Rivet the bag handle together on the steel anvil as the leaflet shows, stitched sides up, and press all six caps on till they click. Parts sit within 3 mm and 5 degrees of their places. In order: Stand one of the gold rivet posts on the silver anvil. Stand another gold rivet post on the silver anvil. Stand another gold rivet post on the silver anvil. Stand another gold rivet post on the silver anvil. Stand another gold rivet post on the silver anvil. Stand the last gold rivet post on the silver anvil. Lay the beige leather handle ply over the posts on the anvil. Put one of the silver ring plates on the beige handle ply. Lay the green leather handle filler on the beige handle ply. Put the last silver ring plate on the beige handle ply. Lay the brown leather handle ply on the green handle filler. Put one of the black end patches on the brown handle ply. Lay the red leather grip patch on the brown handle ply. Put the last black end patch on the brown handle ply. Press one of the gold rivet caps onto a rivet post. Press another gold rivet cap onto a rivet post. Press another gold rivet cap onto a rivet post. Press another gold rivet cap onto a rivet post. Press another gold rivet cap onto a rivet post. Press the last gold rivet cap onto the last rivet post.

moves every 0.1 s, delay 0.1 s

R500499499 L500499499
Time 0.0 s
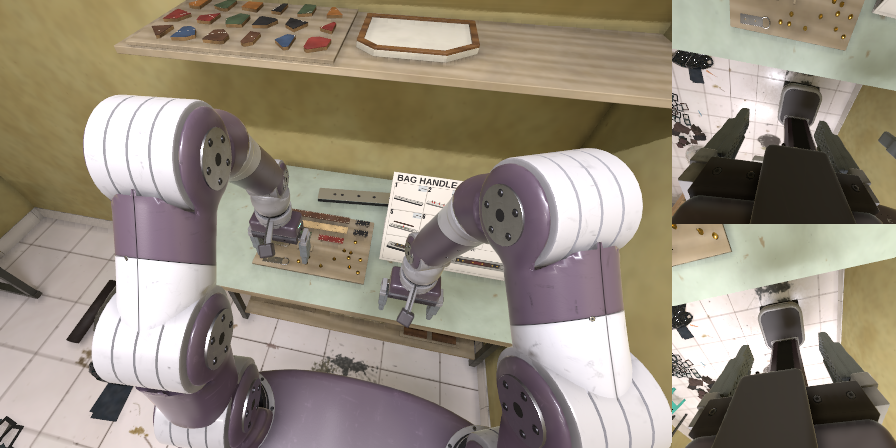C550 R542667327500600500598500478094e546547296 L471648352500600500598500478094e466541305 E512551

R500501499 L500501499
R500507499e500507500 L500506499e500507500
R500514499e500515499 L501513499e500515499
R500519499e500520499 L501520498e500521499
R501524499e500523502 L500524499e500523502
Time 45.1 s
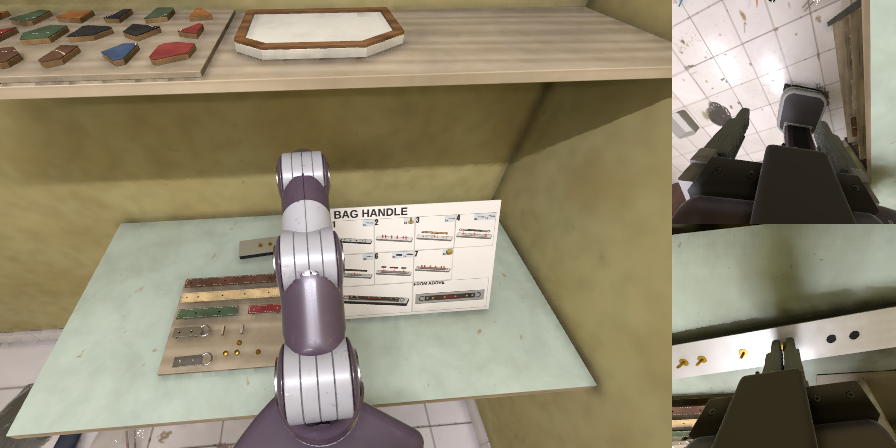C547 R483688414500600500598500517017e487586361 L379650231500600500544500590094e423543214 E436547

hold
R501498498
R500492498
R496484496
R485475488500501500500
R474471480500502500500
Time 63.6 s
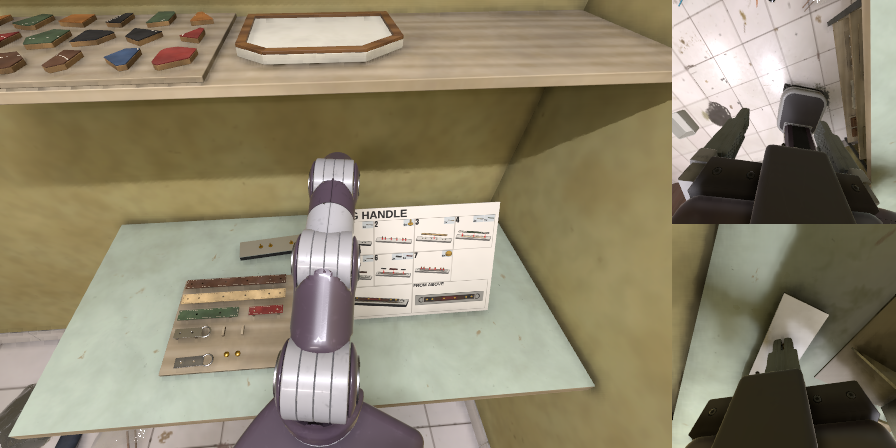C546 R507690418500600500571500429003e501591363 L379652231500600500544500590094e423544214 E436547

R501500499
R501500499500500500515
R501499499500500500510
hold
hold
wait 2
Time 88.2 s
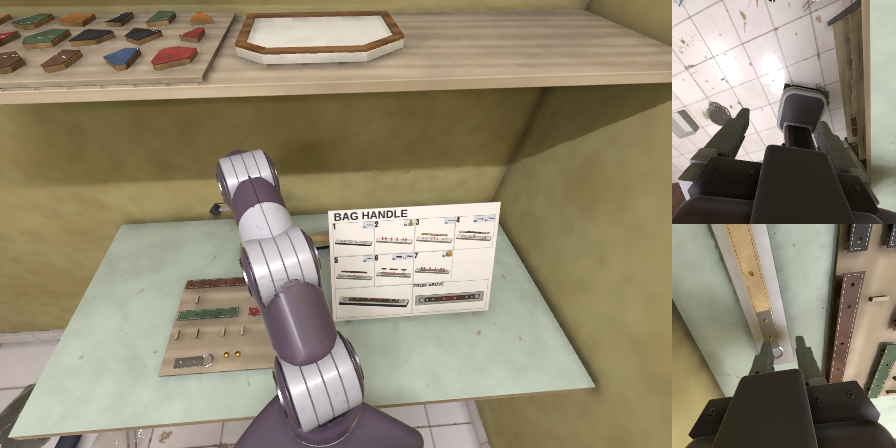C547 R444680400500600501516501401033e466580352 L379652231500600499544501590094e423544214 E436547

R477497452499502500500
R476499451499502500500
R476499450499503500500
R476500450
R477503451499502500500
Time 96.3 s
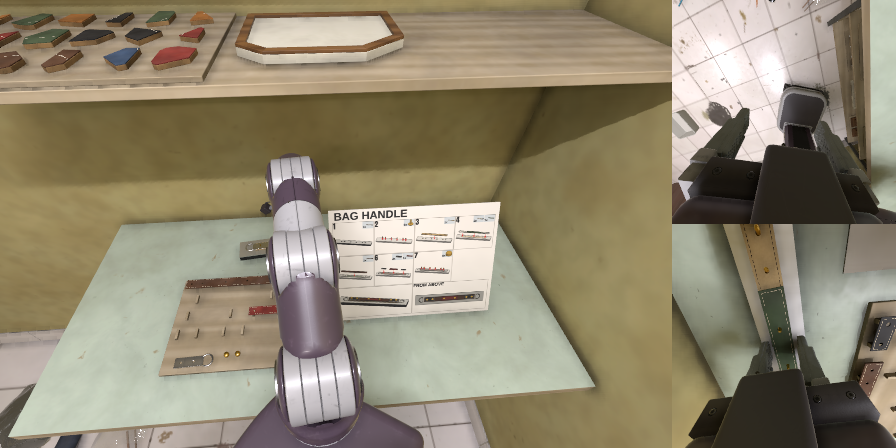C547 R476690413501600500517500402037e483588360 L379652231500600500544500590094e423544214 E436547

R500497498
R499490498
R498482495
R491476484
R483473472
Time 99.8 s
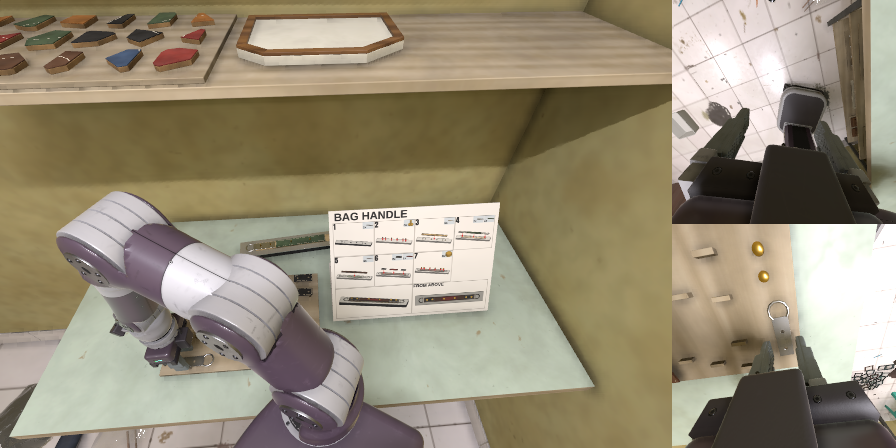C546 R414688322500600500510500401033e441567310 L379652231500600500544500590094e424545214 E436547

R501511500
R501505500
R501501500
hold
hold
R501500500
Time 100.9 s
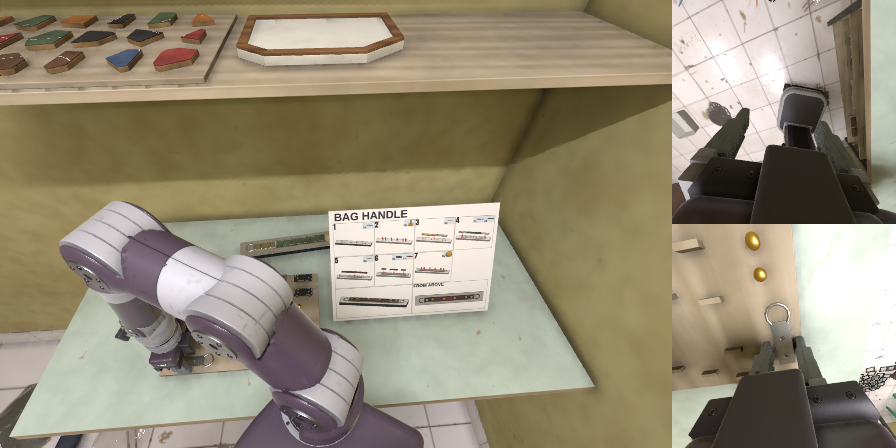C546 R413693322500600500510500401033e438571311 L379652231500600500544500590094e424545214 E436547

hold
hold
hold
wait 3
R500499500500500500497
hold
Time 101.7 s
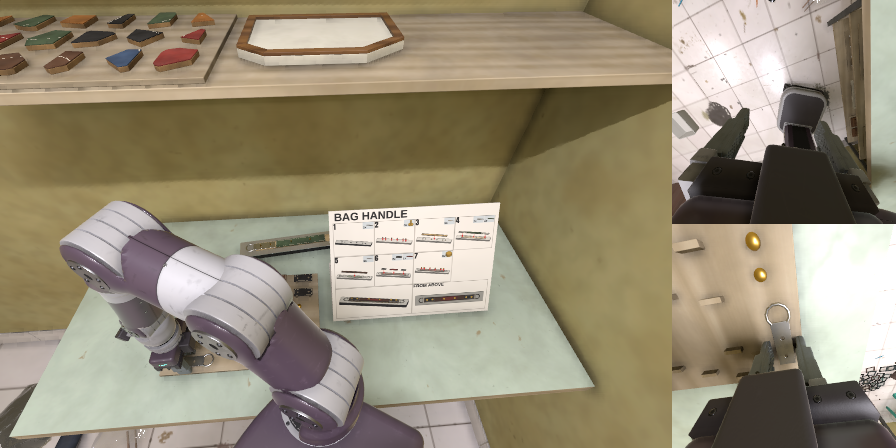C546 R414693322500600500511500401033e438571311 L379652231500600500544500590094e424545214 E436547

R501500500500500500497
hold
R501499499500500500497
hold
R501499500500500500497
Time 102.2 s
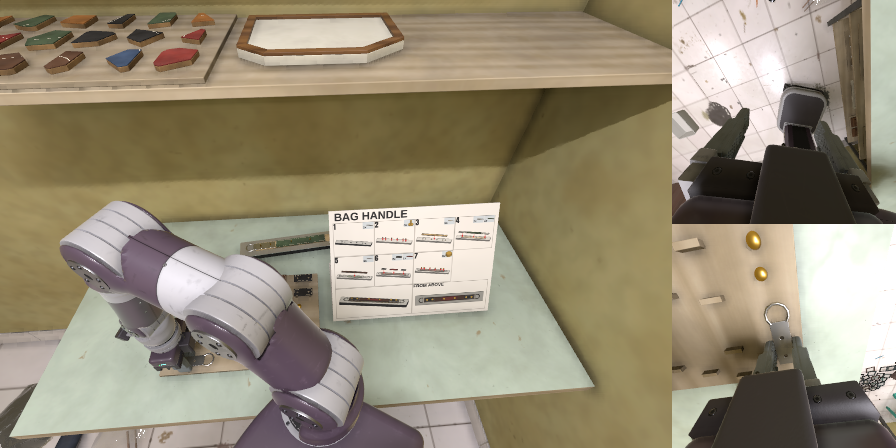C546 R413693322500600500511500401025e438571311 L379652231500600500544500590094e424545214 E436547

hold
R501499500500500500497
hold
hold
R501491500
R501481502
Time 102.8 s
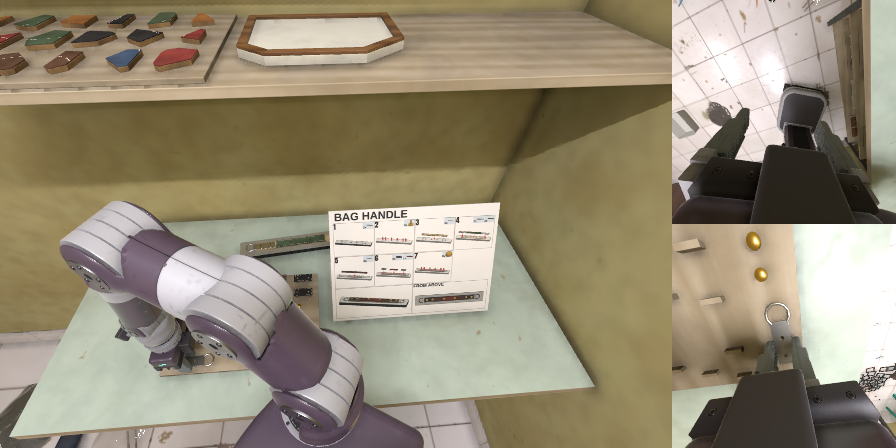C546 R414693322500600500511500401023e438571311 L379652231500600500544500590094e424545214 E436547

R504471512
R509468523
R513475536500499500500
R516486546
R518495551
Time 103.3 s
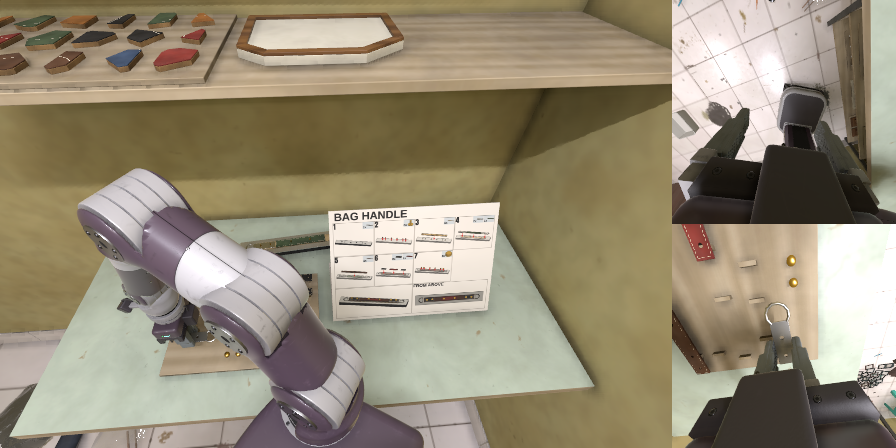C546 R417680334499600500511500401023e446562314 L379652231500600500544500590094e424545214 E436547

R519498551
R521499550501499500500
R522499550
R523500551501499500500
R523500550
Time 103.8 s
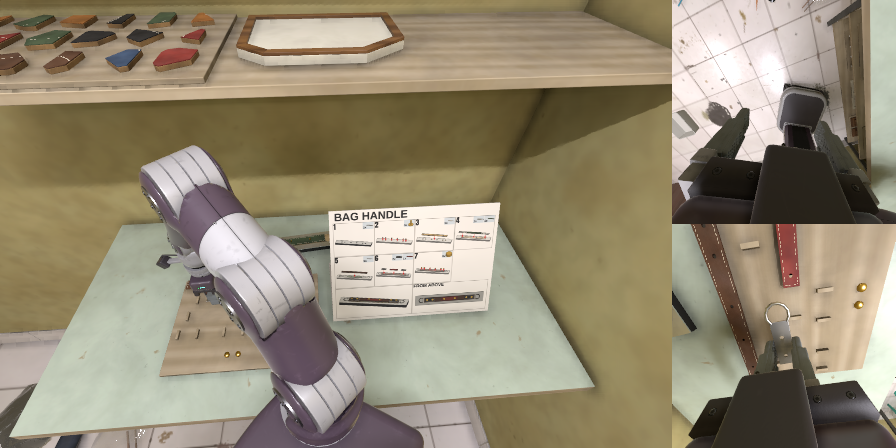C547 R428679360499600500512500401023e454564329 L379652231500600500544500590094e424545214 E436547

R525499550501499500500
R526499548
R528500546501499499500
R530500546
R531499545501499500500
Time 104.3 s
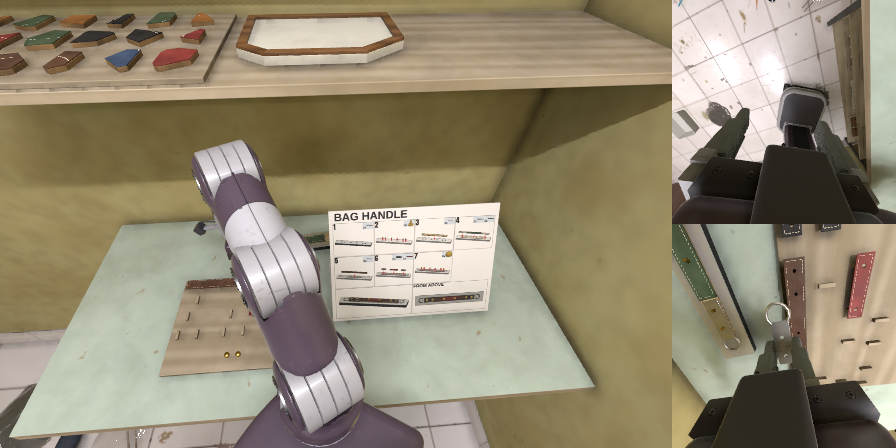C547 R442679385500600499514499401023e463570343 L379652231500600500544500590094e424545214 E436547

R534499543501499500500
R536499541501499500500
R539499538501499500500
R542499535
R544499532
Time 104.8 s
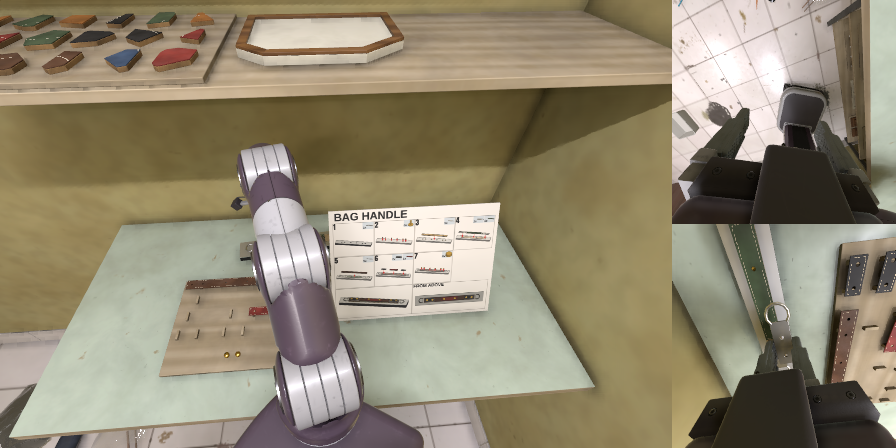C547 R461679407499600499516499401023e474578354 L379652231500600500544500590094e424545214 E436547

R548500526501499499500
R551500521
R553502514501499500500
R552504508501499500500
R546509501
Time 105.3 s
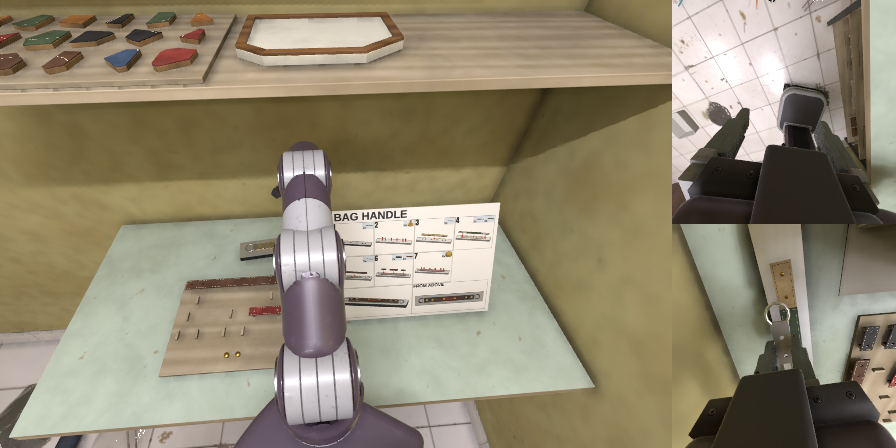C547 R487680418499600500517500401023e488584360 L379652231500600500544500590094e423545214 E436547

R537512497
R527510496
R518506497
R509503498
hold
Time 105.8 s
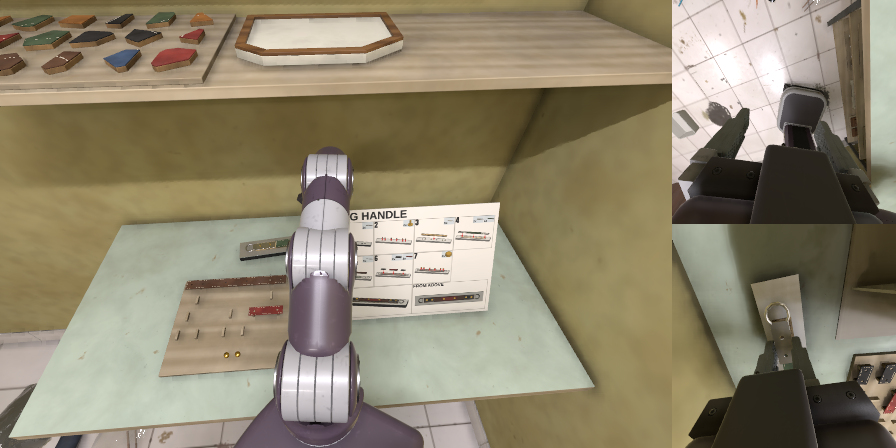C547 R502685418500600500517500402023e498587361 L379652231500600500544500590094e423545214 E436547

hold
hold
R500498498500499500500
hold
R501501498
R501503498
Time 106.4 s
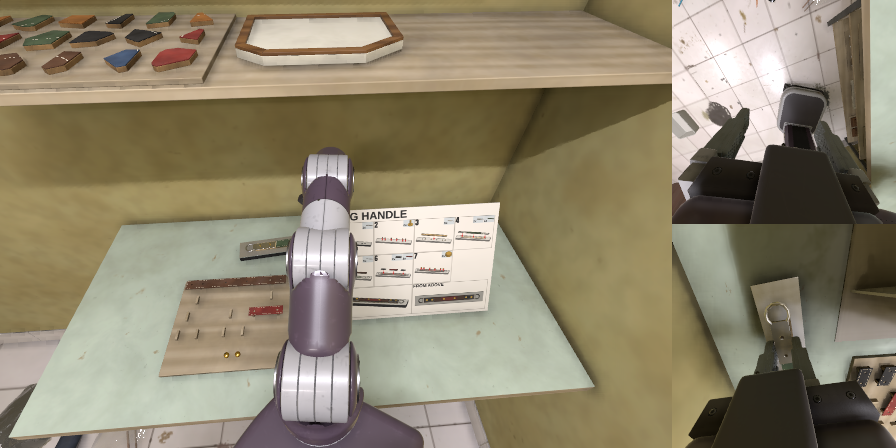C547 R502685417500600500518500402023e498587361 L379652231500600500544500590094e423545214 E436547

R501504498
R500504499
R500505499
R500504499501500500500
R501504499
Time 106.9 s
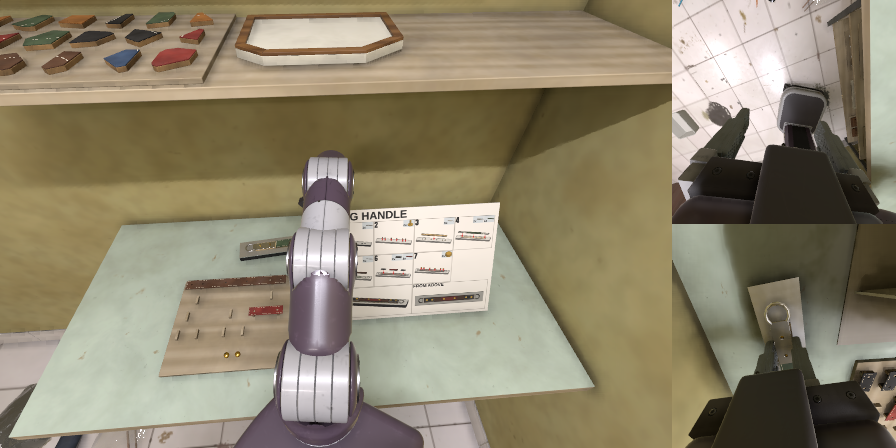C547 R502688417500600500518500402023e498589362 L379652231500600500544500590094e423545214 E436547

R501504499
hold
R500500499
hold
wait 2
R500499499500500500510
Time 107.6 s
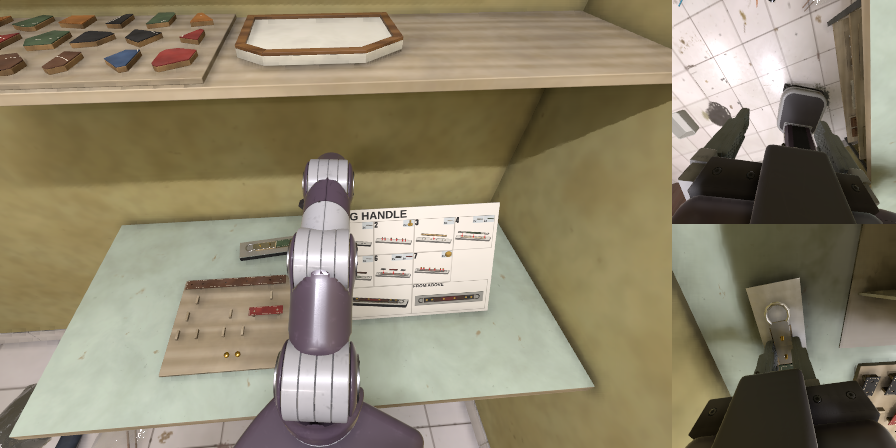C547 R502690417500600501518501402023e498590362 L379652231500600500544500590094e423545214 E436547

hold
hold
hold
R500494498
R498486499
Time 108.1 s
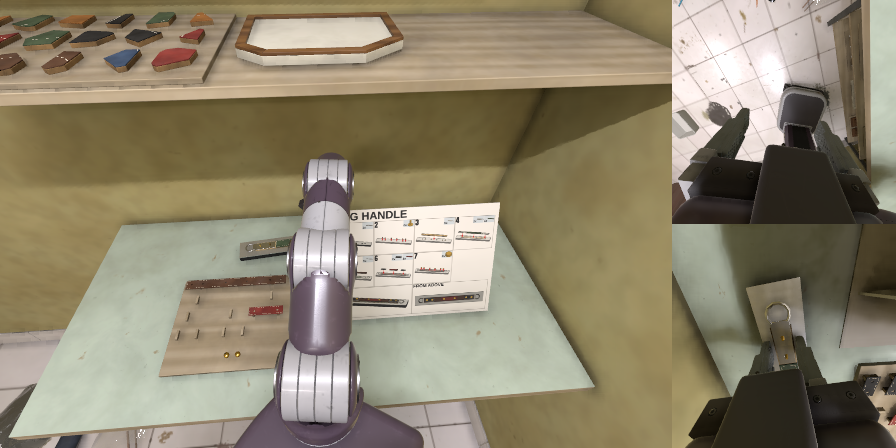C547 R502690417500600500518500402033e498590362 L379652231500600500544500590094e423545214 E436547

R489479499500501500500
R475474500
R461477499500501500500
R452487497500502500500
R448495494500502500504
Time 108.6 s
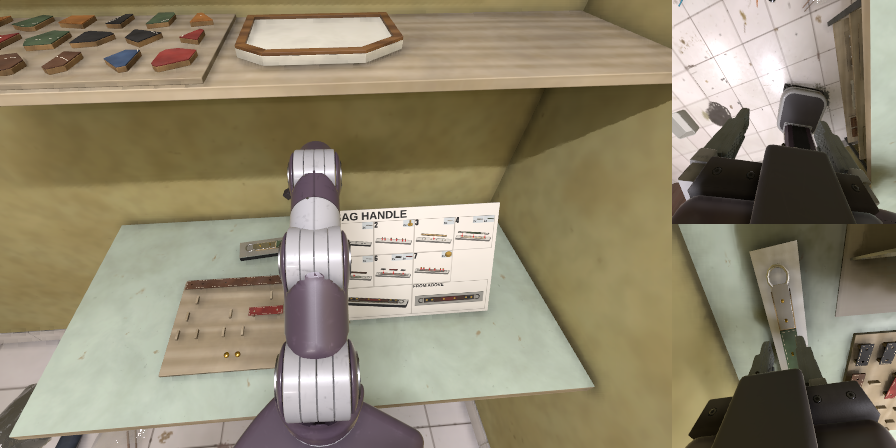C547 R489680418500600501516501401033e492584360 L379652231500600500544501590094e423545214 E436547

R448498491
R448499485500502501500
R449499480500502501500
R452499475500502501500
R455498470499502501500
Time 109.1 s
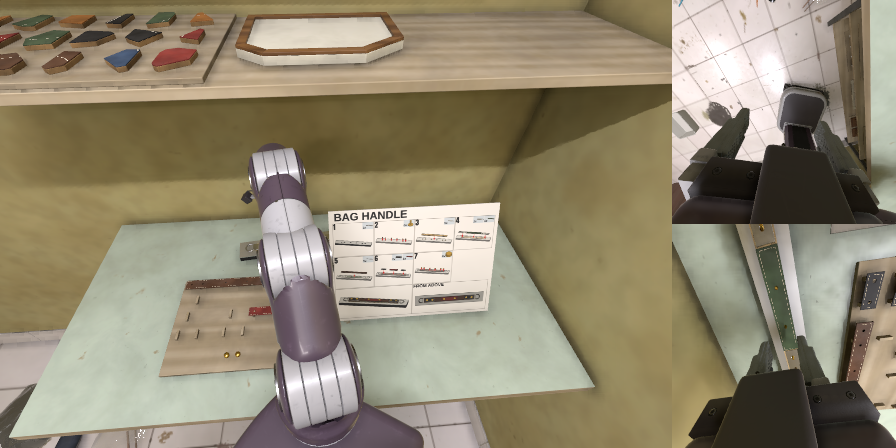C547 R462679411500600501513501401037e477582357 L379652231500600499544501590094e424545214 E436547

R458498466499502501500
R462499463500502500500
R465501460500502500500
R469504457
R474508458500502501500
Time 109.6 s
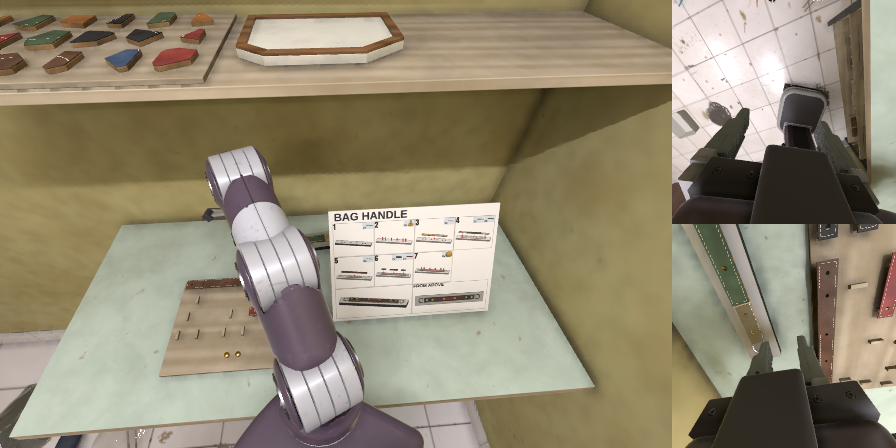C547 R440680393500600501509501400037e464576348 L379652231500600499544501590094e424545214 E436547

R480511463
R486511471499501500500
R492509480
R496505488
hold
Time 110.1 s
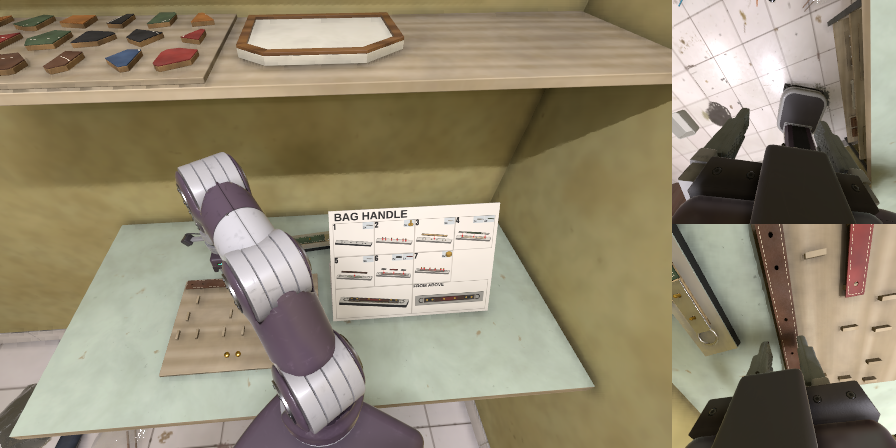C547 R432685378500600501508500400037e457574341 L379652231500600500544500590094e424545214 E436547

R500499498
hold
hold
R502504498
R504508497
R504510497
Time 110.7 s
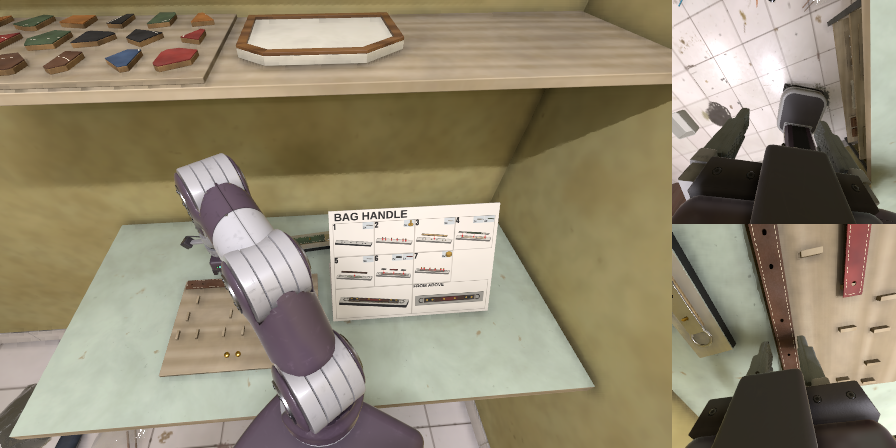C547 R432687377500600500508500400037e456575341 L379652231500600500544500590094e424545214 E436547

R502509498
R500507499
R500504499
R501502499
hold
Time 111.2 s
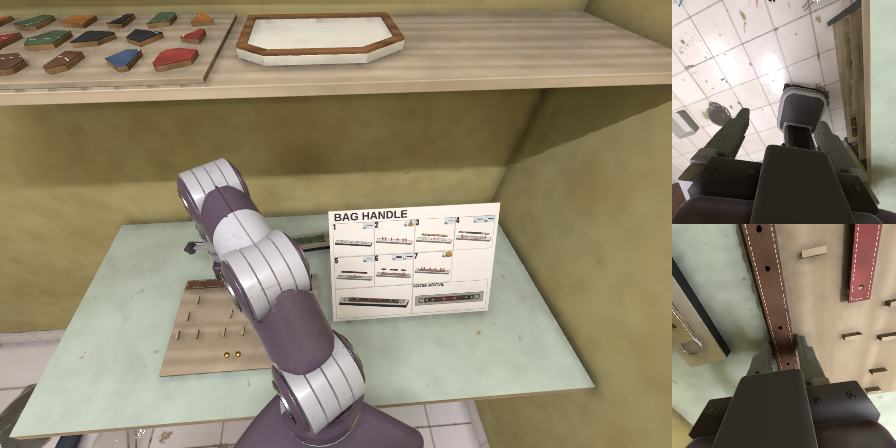C547 R432691376500600500508500400037e456578342 L379652231500600500544500590094e424545214 E436547

hold
R500499499500500500497
hold
R500499500500500500497
hold
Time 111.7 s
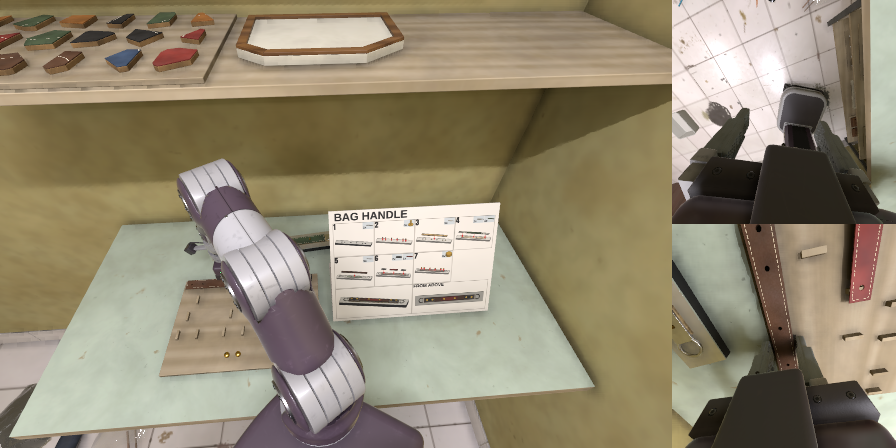C547 R432691376500600500508500400031e456578342 L379652231500600500544500590094e424545214 E436547

R501498499500500500497
hold
R501499499501500501497
hold
R501499499500500500497
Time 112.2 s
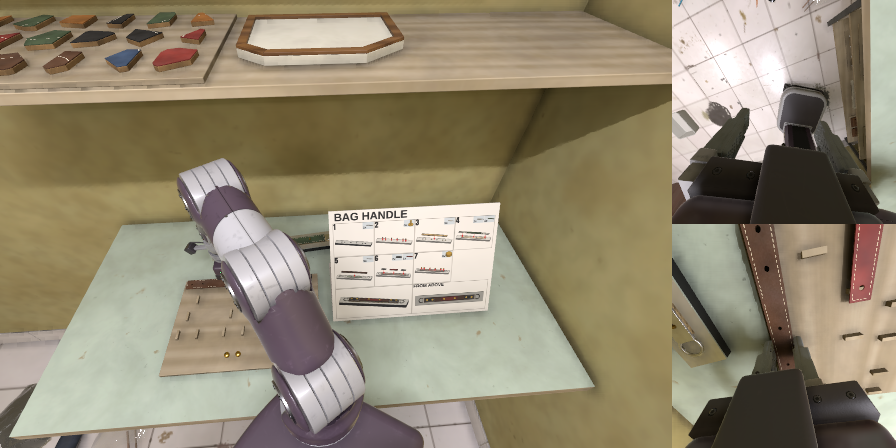C547 R432691376500600501508501400028e456578342 L379652231500600500544500590094e424545214 E436547

hold
hold
R500492500
R502483502
R508475510
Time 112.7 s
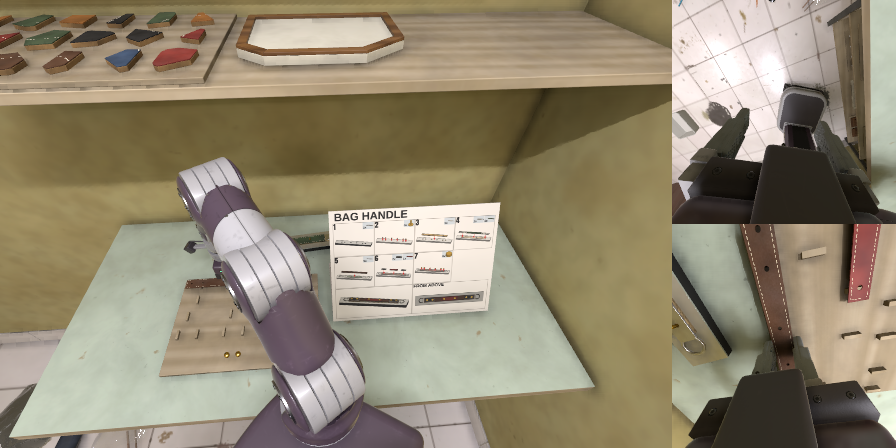C547 R432689376500600500508500400027e456577341 L379652231500600500544500590094e424545214 E436547

R515472520500499500500
R522478530500498500500
R528488537500498500500
R532495539500497500500
R534498537
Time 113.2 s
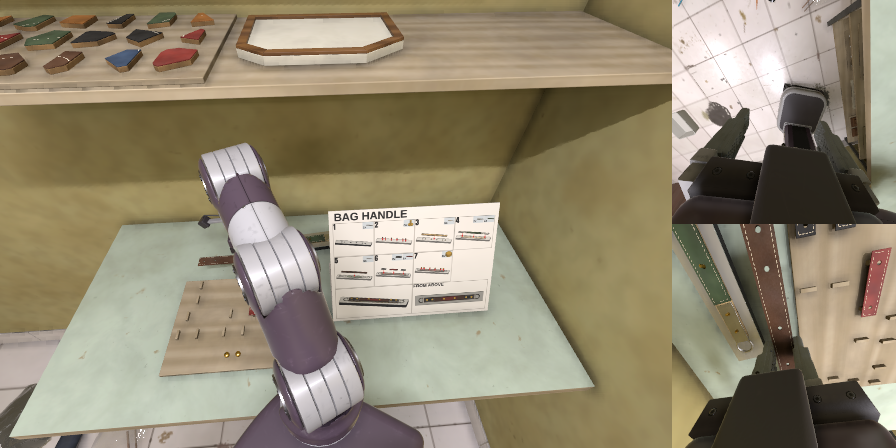C547 R443679391499600500510500401027e464573345 L379652231500600500544500590094e424545214 E436547

R536499535501498500500
R539500532501497499500
R541504527501497499500
R541508524501497500500
R536511518
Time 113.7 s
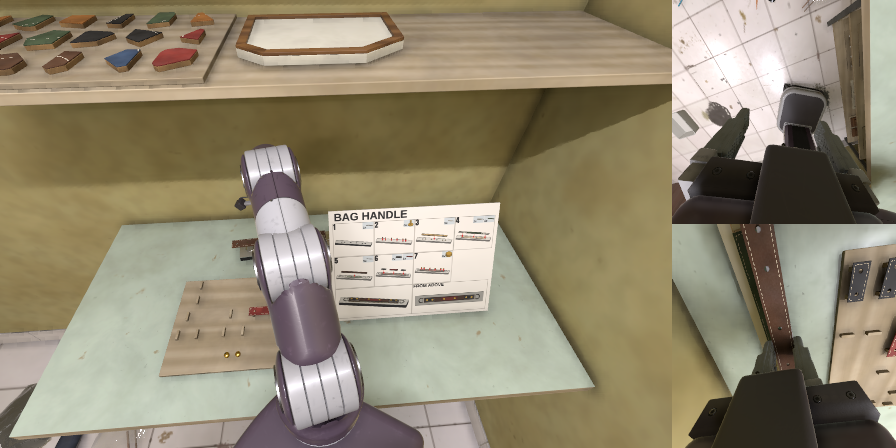C547 R463681408500600500515500401027e475579354 L379652231500600500544500590094e424545214 E436547

R530512512
R522509507501499499500
R514505503
R507502501
R503500500500500500500
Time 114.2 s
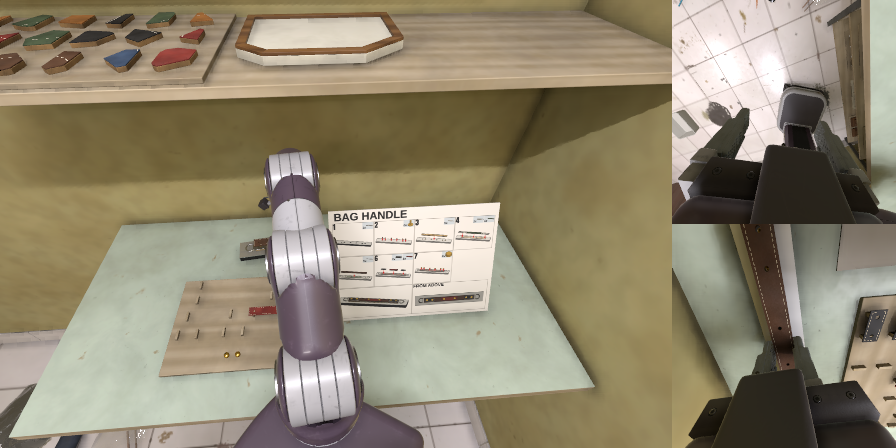C547 R475686413500600500517500401027e483584359 L379652231500600500544500590094e423545214 E436547

R501499499
hold
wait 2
R500498498
hold
hold
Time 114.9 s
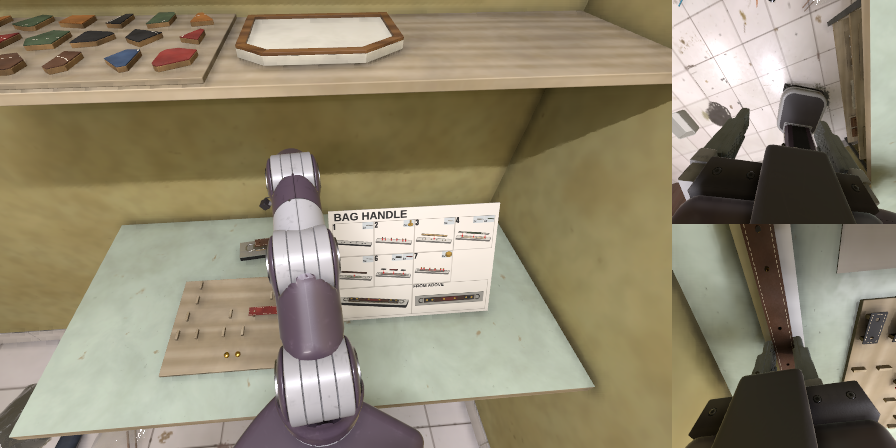C547 R476686413500600500517500402027e483585359 L379652231500600500544500590094e423545214 E436547

hold
R500500499
R500501498
R500502498
R500503499
R501504499
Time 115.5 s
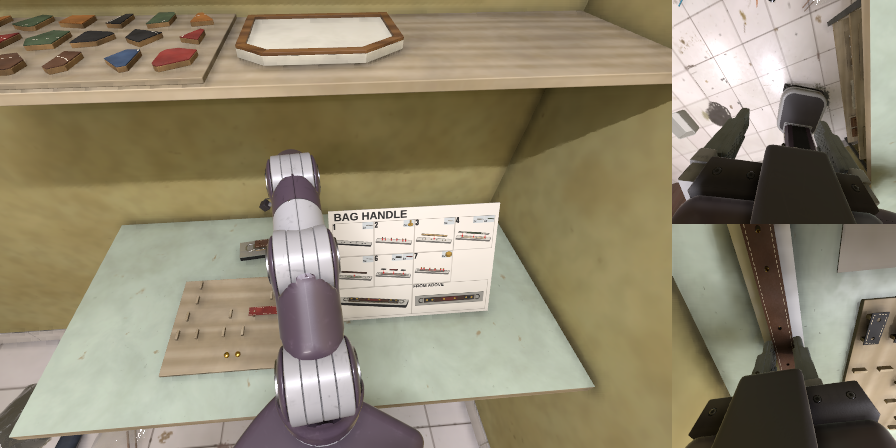C547 R475687413500600500517500402027e483586359 L379652231500600500544500590094e423545214 E436547

R501503499
R500503499
R500503499
R500502499
hold
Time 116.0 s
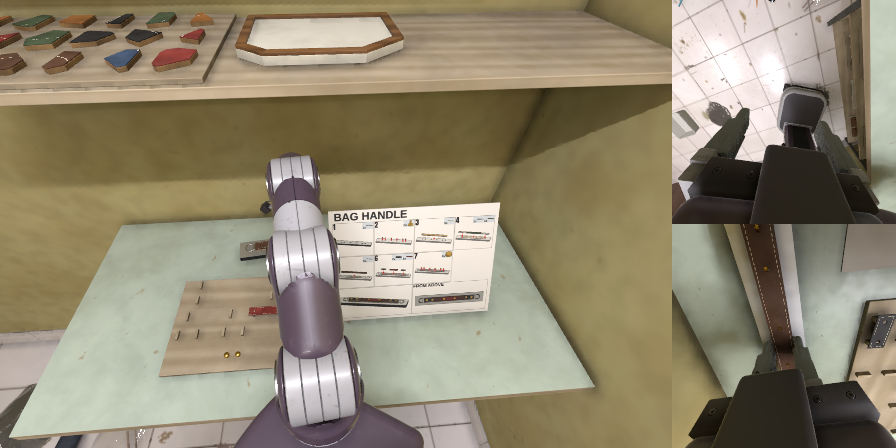C547 R475689413500600500517500402027e483587360 L379652231500600500544500590094e423545214 E436547

hold
R501500499500500500510
hold
hold
R500499499
R500493498
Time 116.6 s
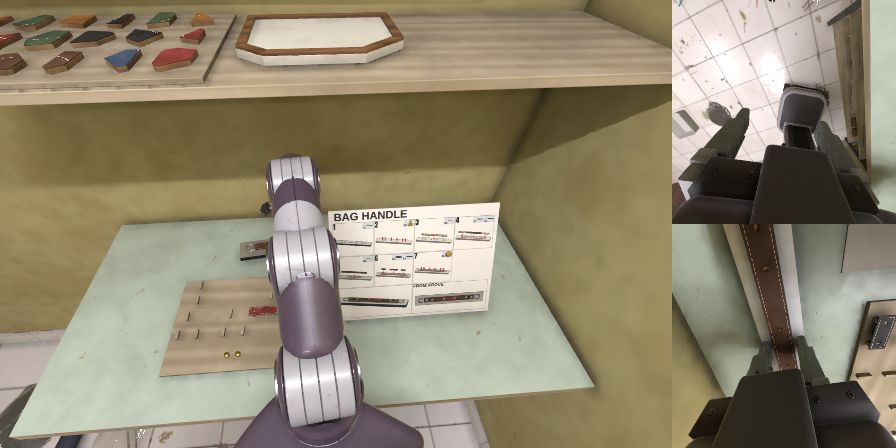C547 R476690413500600500517500401037e483588360 L379652231500600500544500590094e423545214 E436547

R500484496
R500477486500501500500
R500474469500503500500
R502480455500504500500
R506492447500505500500
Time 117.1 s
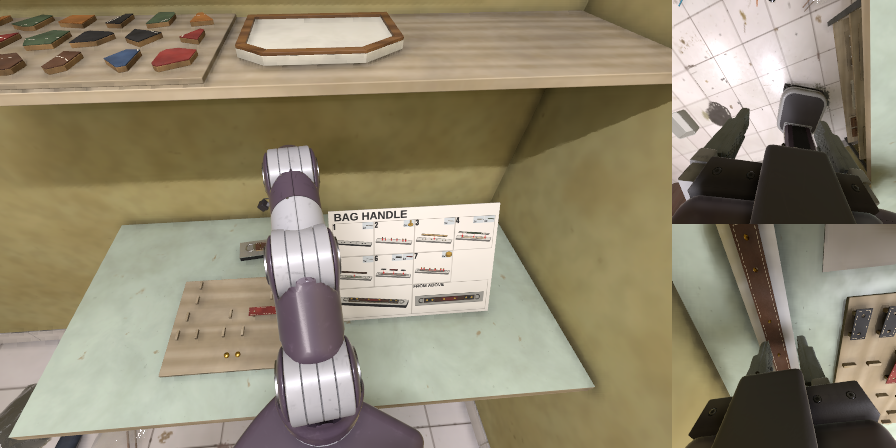C547 R475682407500600501515501401037e483578355 L379652231500600499544501590094e423545214 E436547

R508504449499505500496
R510512455499505500500
R509514465499504500500
R507510476
R504505485
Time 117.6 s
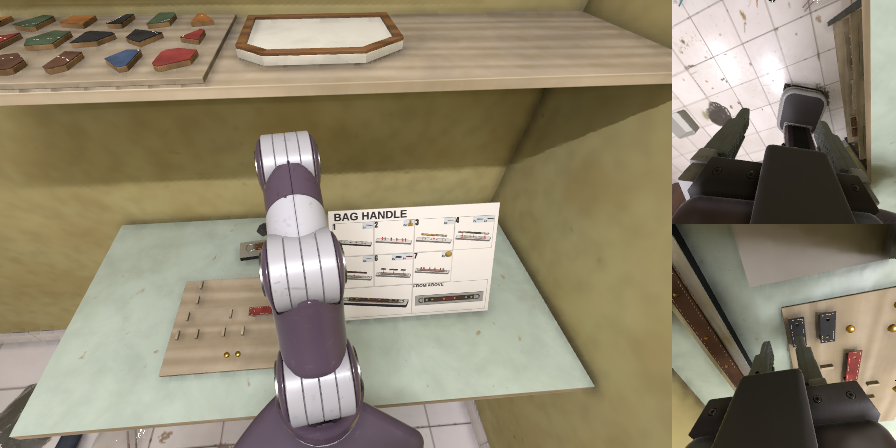C547 R478684383500600501507501400033e484568346 L379652231500600500544501590094e423545214 E436547

hold
R501499498
hold
R501499499500501500500
hold
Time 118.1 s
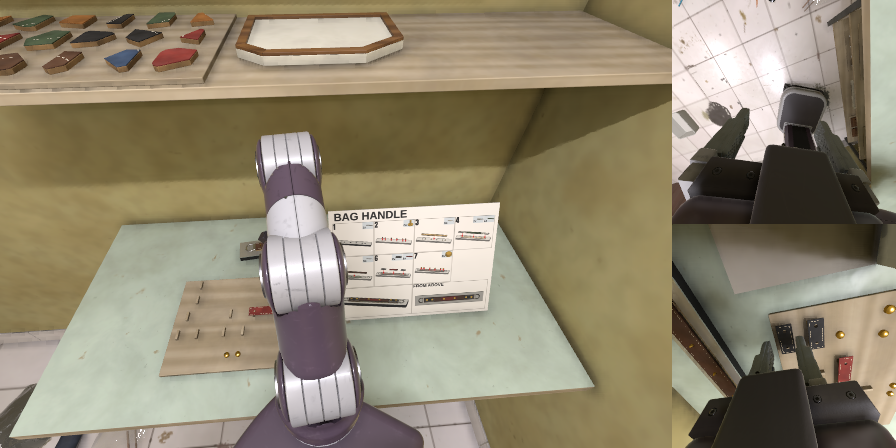C547 R479686380500600500507500400033e485567346 L379652231500600500544500590094e423545214 E436547

hold
R500503497
R499507496500499500500
R499510497
R500509498
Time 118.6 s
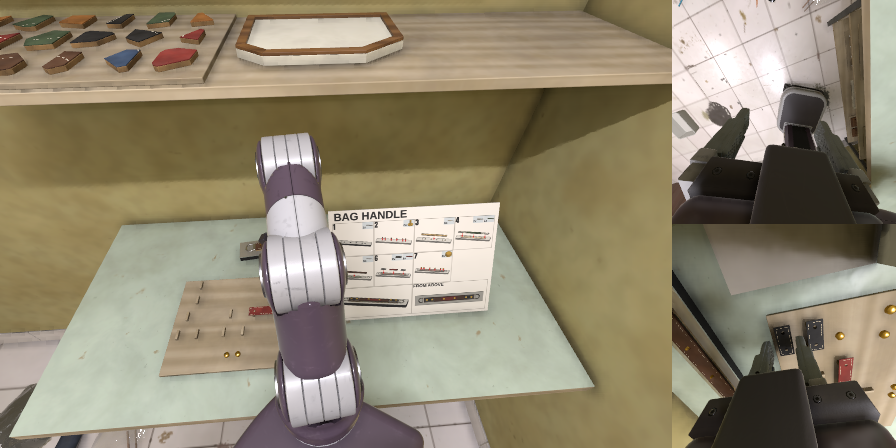C547 R479687379500600500506500400033e484568346 L379652231500600500544500590094e423545214 E436547

R501507498
R501505499
hold
hold
R500498499501499500497
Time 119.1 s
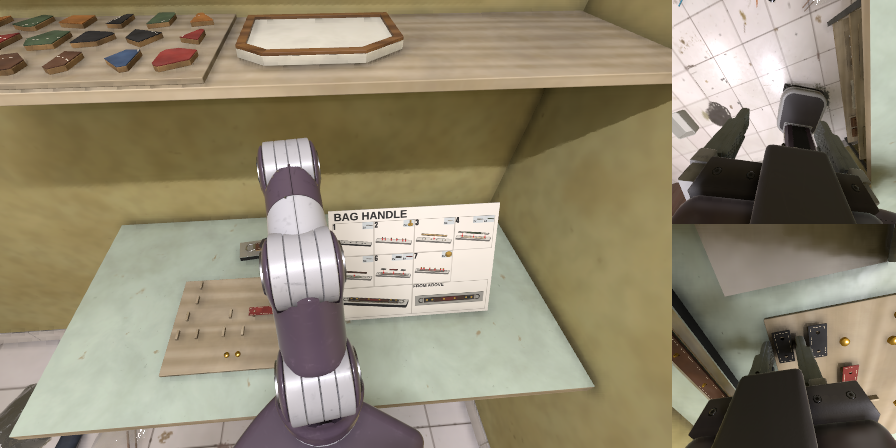C547 R479691379500600500507500400033e484571348 L379652231500600500544500590094e423545214 E436547

hold
R500499498500500500497
hold
R501499499500500500497
hold
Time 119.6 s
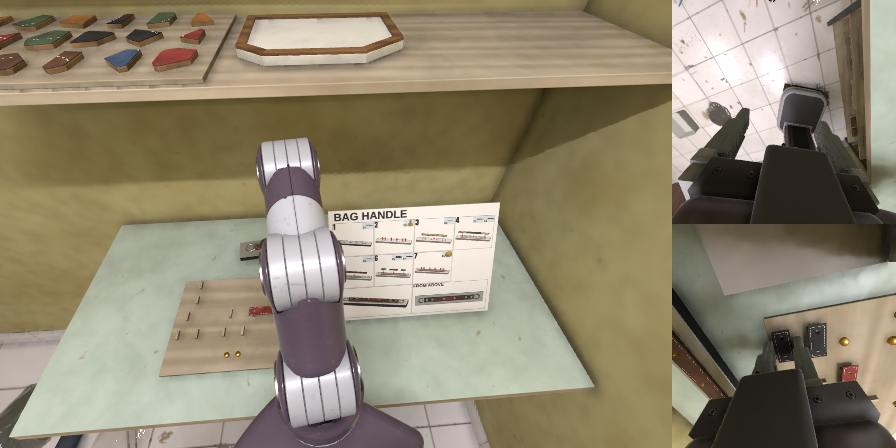C547 R479691379500600501507501400027e484571348 L379652231500600500544500590094e423545214 E436547

R501499499500500500497
R500499499
R500499499500500500497
hold
hold
R500490500
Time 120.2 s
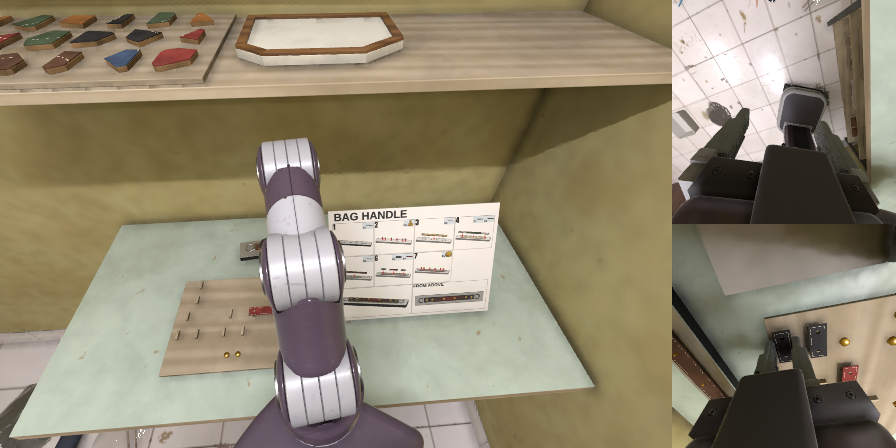C547 R479691379500600500507500400023e484571348 L379652231500600500544500590094e423545214 E436547

R497480502
R488472510500499500500
R477471520500498500500
R468480530500497500500
R462492534500496500500
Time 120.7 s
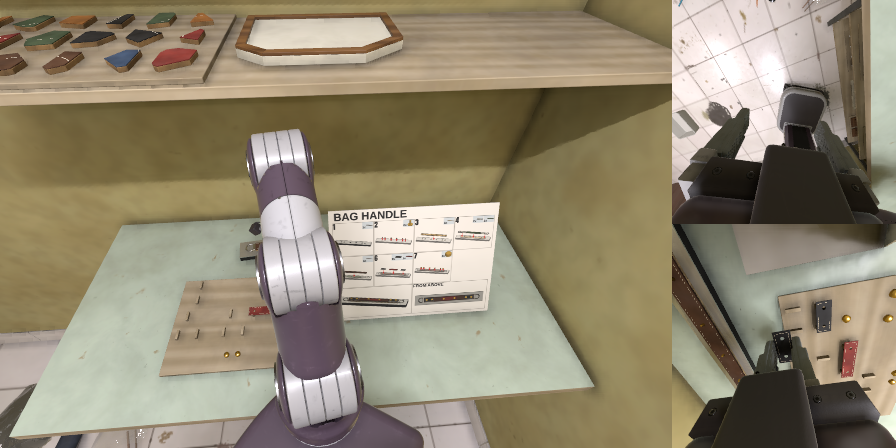C546 R472680386500600501509501400023e482566345 L379652231500600500544500590094e423545214 E436547

R461501536500496500500
R462506535500496501500
R466511531500497501500
R472513525501497501500
R480511518
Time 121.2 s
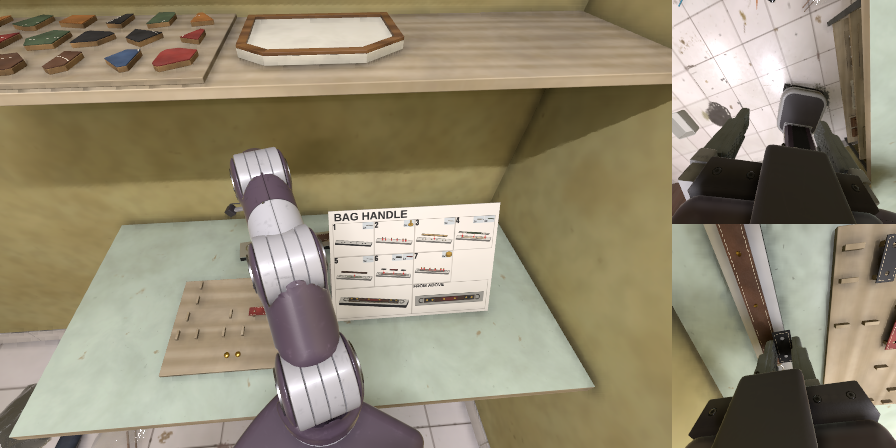C547 R454683404501600499516499401023e471579352 L379652231500600500544500590094e424545214 E436547

R487507512
R494504505501499501500
hold
hold
hold
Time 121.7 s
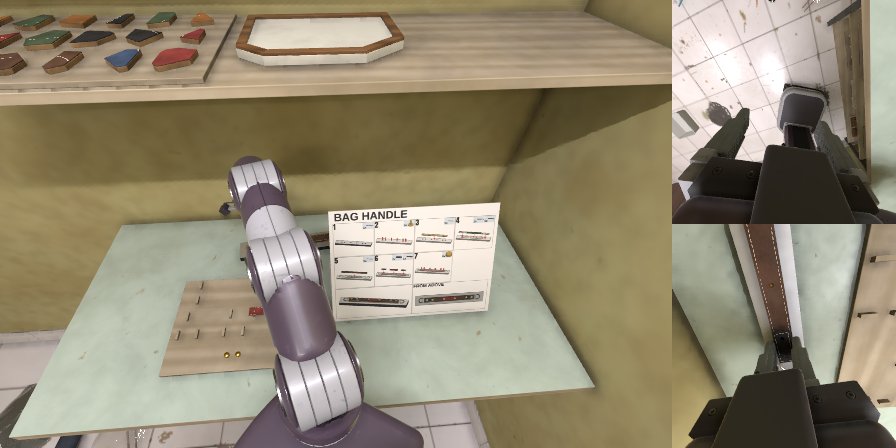C547 R449686408500600500518500402023e468587356 L379652231500600500544500590094e424545214 E436547

hold
R500500499
R500502499
R500504499
R501504499
R501504499
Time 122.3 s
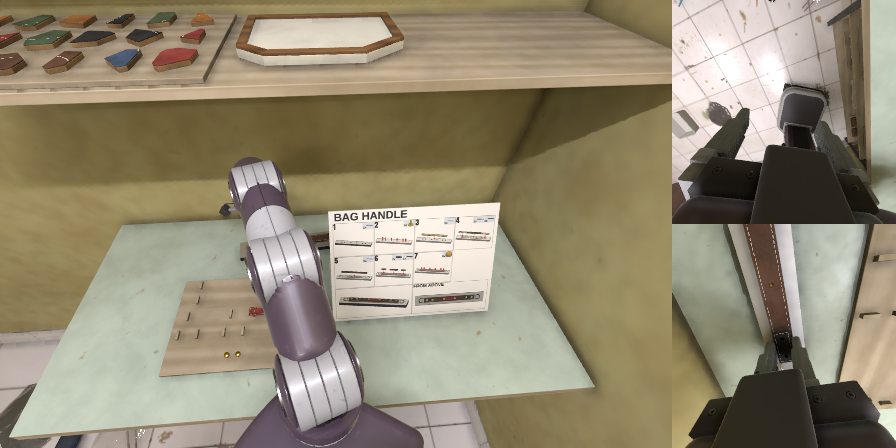C547 R449687408500600500518501402023e468588356 L379652231500600500544500590094e424545214 E436547

R501503499
hold
R500500499
hold
hold
R500500499500500500510
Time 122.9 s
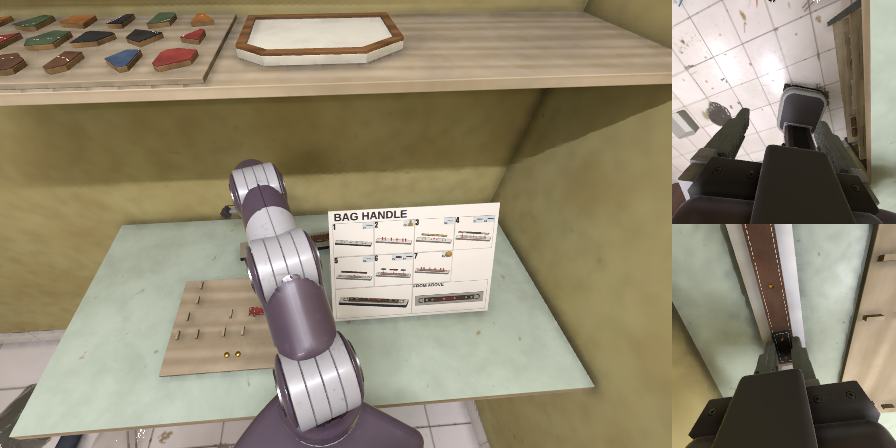C547 R449689409500600501518501402023e468589356 L379652231500600500544500590094e424545214 E436547

hold
hold
hold
R501493498
R501485496
